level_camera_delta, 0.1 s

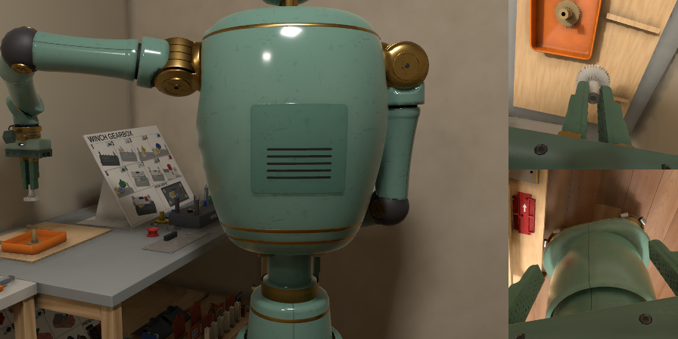R 109 519 1413, 0 100 0, 100 0 3, 110. L -583 251 1374, 0 100 0, -94 0 34, 11. Base. Camera 1202, 0 15 99, 100 0 0

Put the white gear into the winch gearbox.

R500500500 L500500500500500500489 B501499502
